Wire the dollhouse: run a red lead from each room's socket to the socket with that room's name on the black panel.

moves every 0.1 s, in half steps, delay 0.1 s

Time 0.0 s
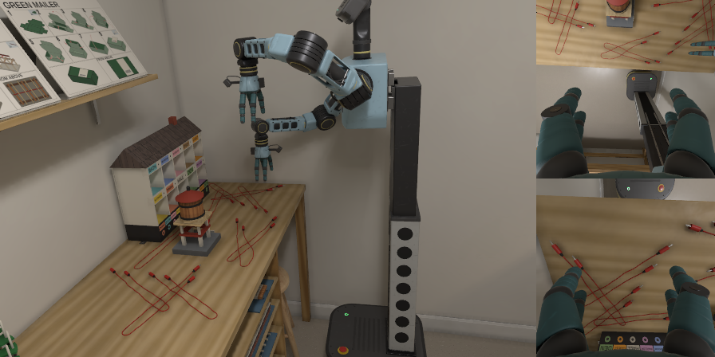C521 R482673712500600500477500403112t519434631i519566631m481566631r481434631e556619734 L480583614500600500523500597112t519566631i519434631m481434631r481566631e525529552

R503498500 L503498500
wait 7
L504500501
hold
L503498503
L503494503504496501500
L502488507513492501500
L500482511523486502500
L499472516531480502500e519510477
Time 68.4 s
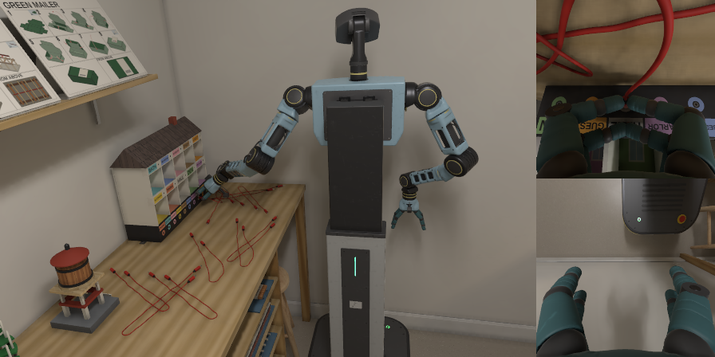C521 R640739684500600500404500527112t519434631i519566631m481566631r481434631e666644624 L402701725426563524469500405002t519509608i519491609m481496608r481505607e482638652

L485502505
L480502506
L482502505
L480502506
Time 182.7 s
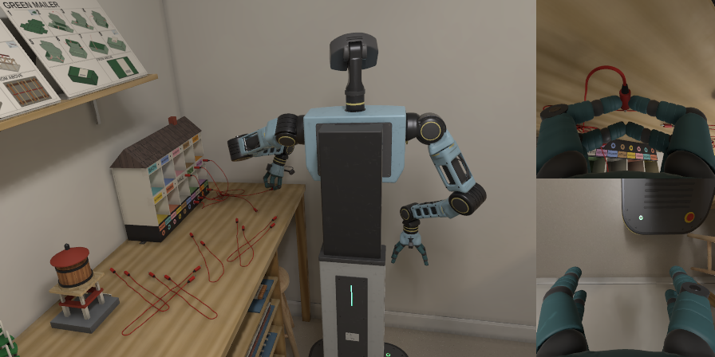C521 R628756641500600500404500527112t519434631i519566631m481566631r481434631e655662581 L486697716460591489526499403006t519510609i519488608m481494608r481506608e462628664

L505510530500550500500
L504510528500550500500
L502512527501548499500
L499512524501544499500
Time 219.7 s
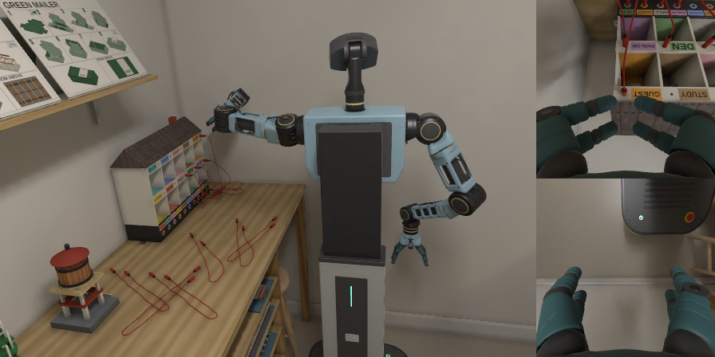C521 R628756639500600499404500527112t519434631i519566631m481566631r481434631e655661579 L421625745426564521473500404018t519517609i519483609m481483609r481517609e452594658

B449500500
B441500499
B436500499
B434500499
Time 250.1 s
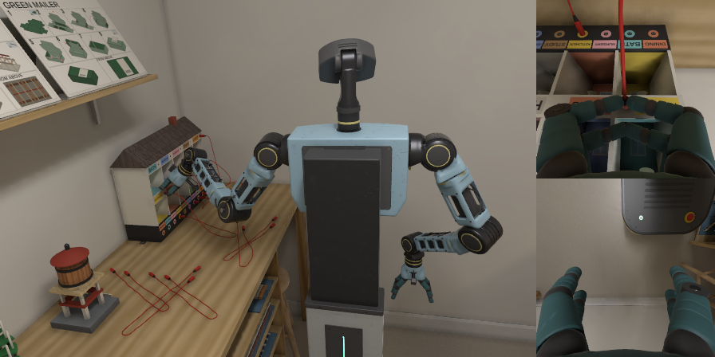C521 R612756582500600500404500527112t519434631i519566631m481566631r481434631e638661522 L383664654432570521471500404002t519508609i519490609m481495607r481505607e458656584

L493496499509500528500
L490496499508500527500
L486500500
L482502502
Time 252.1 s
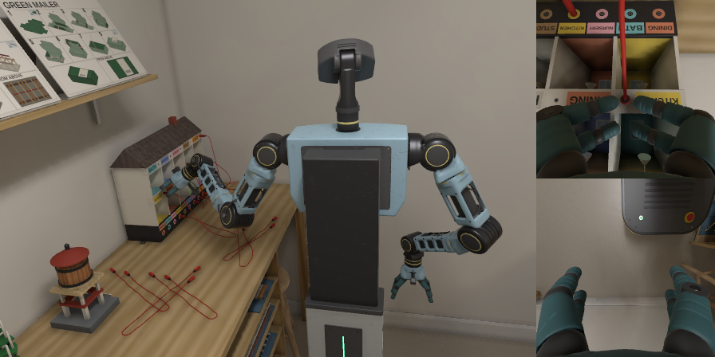C521 R612756582500600500404500527112t519434631i519566631m481566631r481434631e638661522 L382663654421556524471500404018t519517609i519483609m481484609r481515608e460659579

L503498497
L511492494500500497500t500499500i500501500
L524486489498500496500
L539478485497498492500
L552472483497498489500
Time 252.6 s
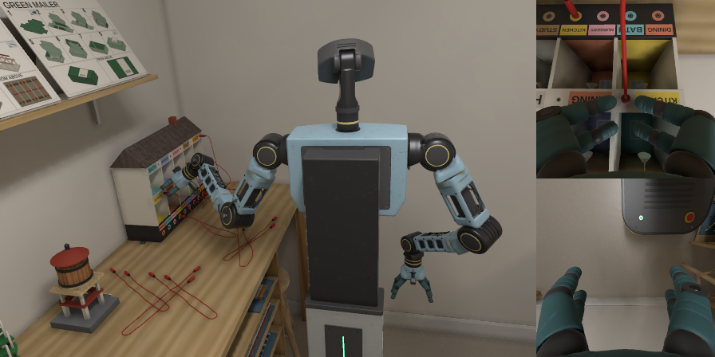C521 R612756582500600500404500527112t519434631i519566631m481566631r481434631e638661522 L383662654421557524471500404018t519517609i519483609m481483609r481517609e461659579

L559466481497498486500
L558466483497498486500
L541476486
L522486491
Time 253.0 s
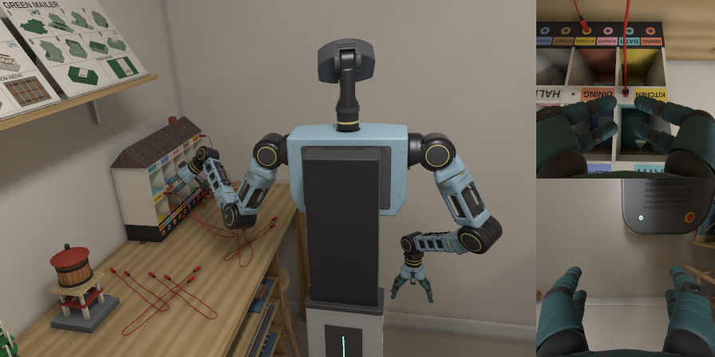C521 R612756582500600500404500527112t519434631i519566631m481566631r481434631e638661522 L392657651425562522472500404018t519517609i519483609m481483609r481517609e463660579

hold
hold
hold
B501500500
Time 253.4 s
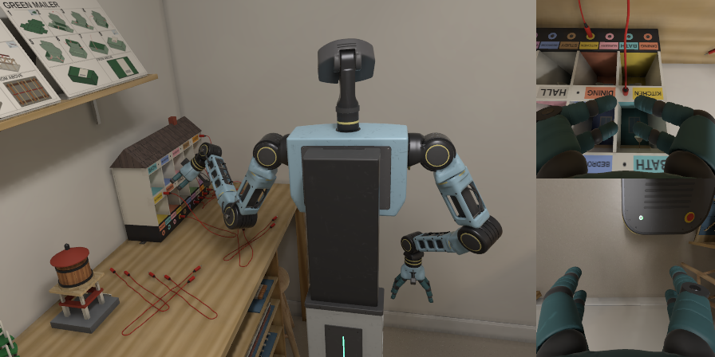C521 R612756582500600500404500527112t519434631i519566631m481566631r481434631e638661522 L395656650426564521472500404018t519517609i519483609m481483609r481517609e463660580

B508500500
B521500500
B536500500
B546501500
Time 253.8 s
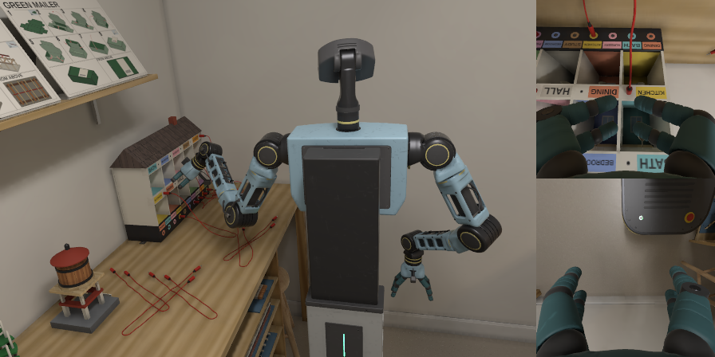C521 R613756586500600501404500527112t519434631i519566631m481566631r481434631e639661525 L396655654426564522472501404018t519517609i519483609m481483609r481517609e464660583

B550501501
B548501501
B539500500
B525500500
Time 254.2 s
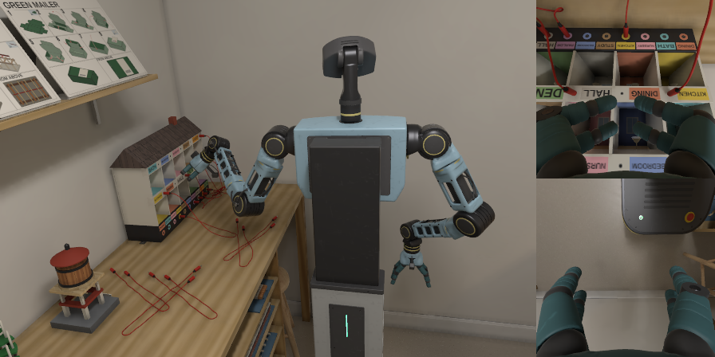C521 R619756607500600499404500527112t519434631i519566631m481566631r481434631e644661544 L401656675426564521473500404018t519517609i519483609m481483609r481517609e469660601

hold
hold
hold
hold
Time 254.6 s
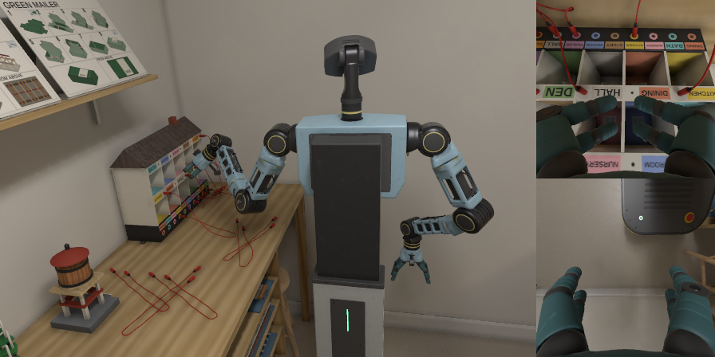C521 R620756610500600500404500527112t519434631i519566631m481566631r481434631e646661550 L402656677426564521473500404018t519517609i519483609m481483609r481517609e471661607

hold
hold
hold
hold
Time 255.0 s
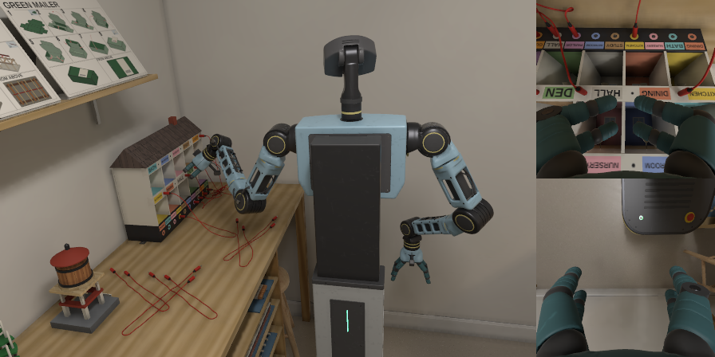C521 R620756610500600500404500527112t519434631i519566631m481566631r481434631e646661550 L402656678426564521473500404018t519517609i519483609m481483609r481517609e471660607

hold
hold
hold
hold
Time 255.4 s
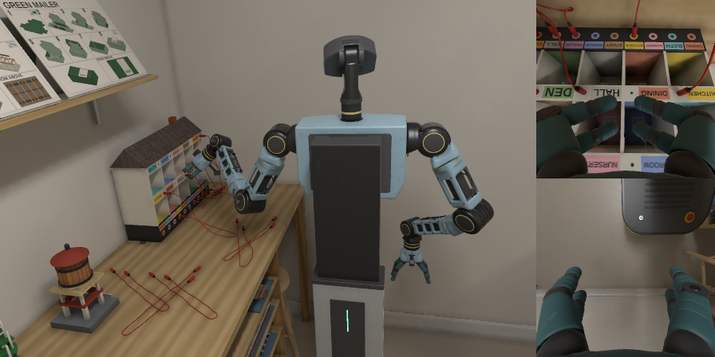C521 R620756610500600500404500527112t519434631i519566631m481566631r481434631e646661550 L402656678426564521473500404018t519517609i519483609m481483609r481517609e471660607

hold
L507500496500508500500
L515502495500518500500
L529508492499532499500
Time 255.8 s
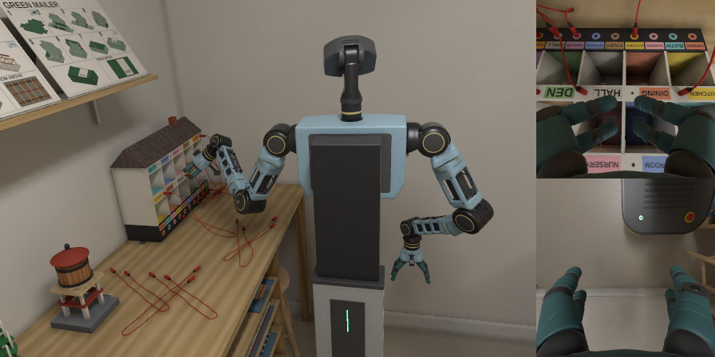C521 R620756610500600500404500527112t519434631i519566631m481566631r481434631e646661550 L402656678427564523471500404018t519517609i519483609m481483609r481517609e471660607

L542514490500540497500
L552522486500546497500
L560528486500548497500
L565534484499550499500
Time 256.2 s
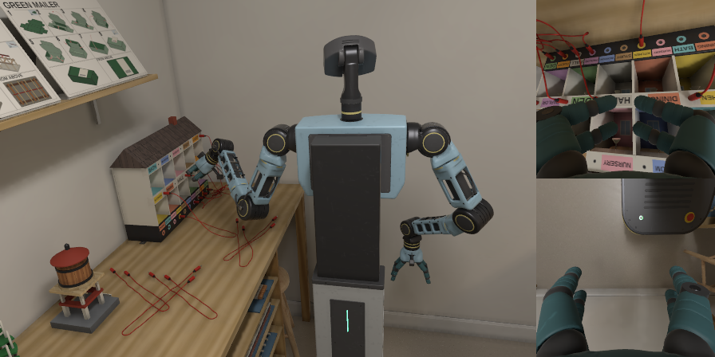C521 R620756610500600500404500527112t519434631i519566631m481566631r481434631e646661550 L409659677434565538450500413018t519517609i519483609m481483609r481517609e473663599

L570540484497550497500
L573546481497550497500
L577552479497550497500
L577558479497550497500
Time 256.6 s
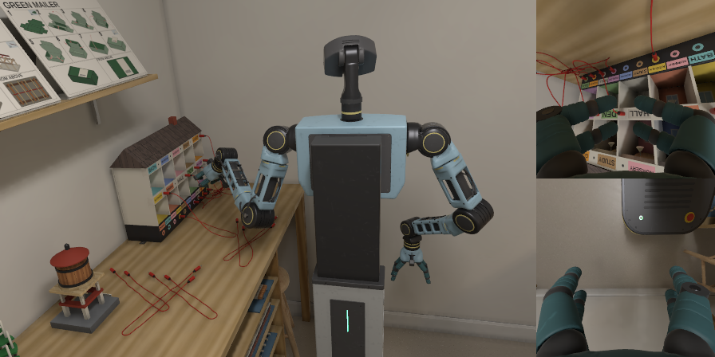C521 R620756610500600500404500527112t519434631i519566631m481566631r481434631e646661550 L421666675448566554428500431018t519517609i519483609m481483609r481517609e477665586

L577562479497550497500
L576568481497550497500
L574572479497550497500
L570578481497550497500e512476432
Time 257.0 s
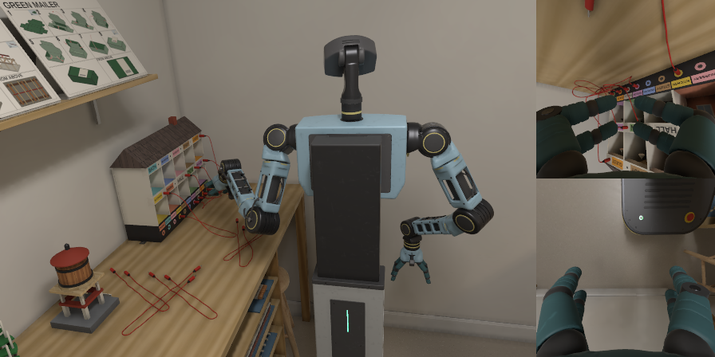C521 R620756610500600500404500527112t519434631i519566631m481566631r481434631e646661550 L434676672466568565411499454018t519517609i519483609m481483609r481517609e482663572

L566580483497548497500
L555576486499544499500
L544568489499540499500
L531554491499530499500
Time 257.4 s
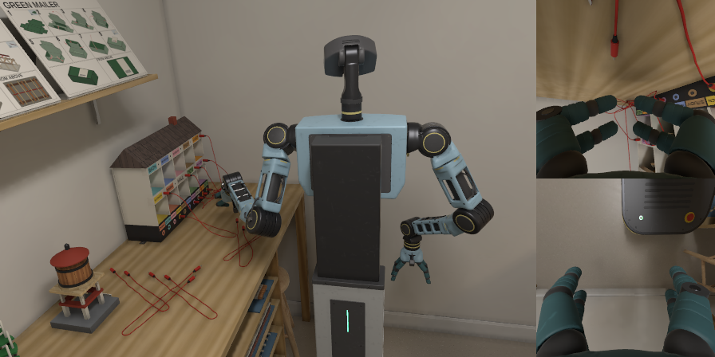C521 R620756610500600500404500527112t519434631i519566631m481566631r481434631e646661550 L445689670484569571402499479018t519517609i519483609m481483609r481517609e483659561

L520540494499522499500
L510522495
hold
hold
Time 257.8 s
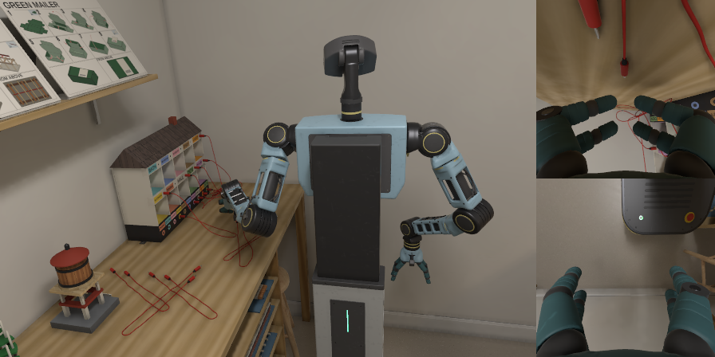C521 R620756610500600500404500527112t519434631i519566631m481566631r481434631e646661550 L449695669493569572400500491018t519517609i519483609m481483609r481517609e480656558

L501500499500502500500
hold
hold
hold
L501528501
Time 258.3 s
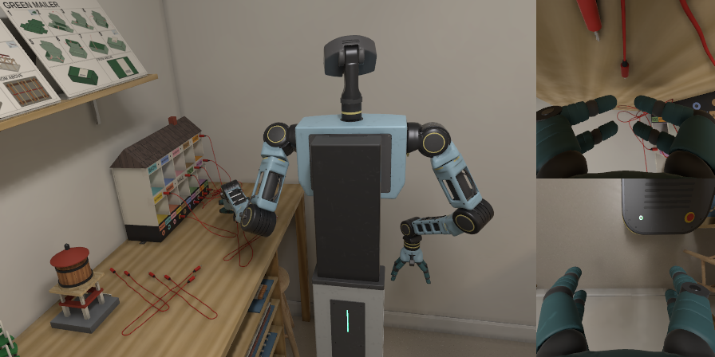C521 R620756610500600500404500527112t519434631i519566631m481566631r481434631e646661550 L449695669494569572400500492018t519517609i519483609m481483609r481517609e479656558

L500554503500498500500
L502568504
L501560501e513512512
L503542500
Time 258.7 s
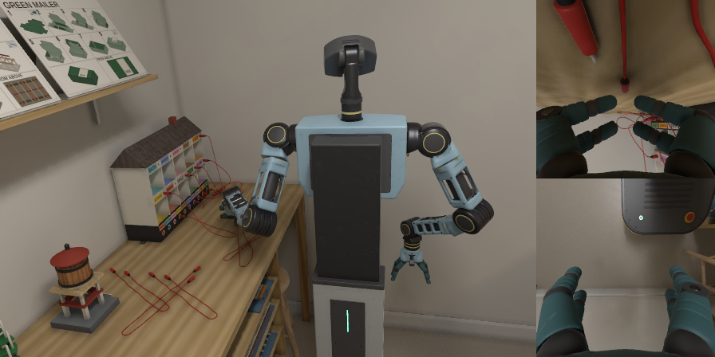C521 R620756610500600500404500527112t519434631i519566631m481566631r481434631e646661550 L449703670494569572400500491018t519517609i519483609m481483609r481517609e480657559

L501528499
hold
hold
hold
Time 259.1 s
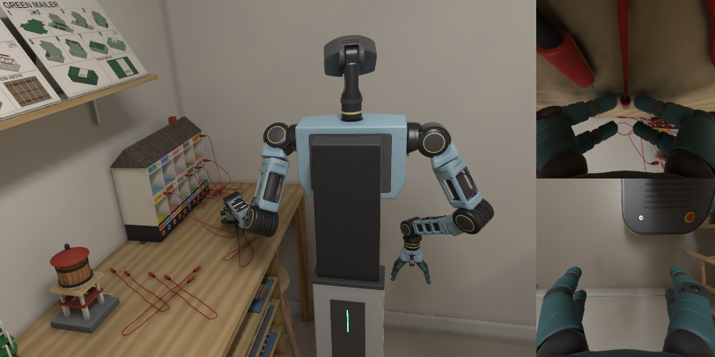C521 R620756610500600500404500527112t519434631i519566631m481566631r481434631e646661550 L449708670493569572400500491017t519517609i519483609m481483609r481517609e481658560

Lt500495500i500505500m500505500r500495500
hold
Lt500495500
Lt500495500i500505500m500505500r500495500
Lt500495500i500505500m500505500r500496500
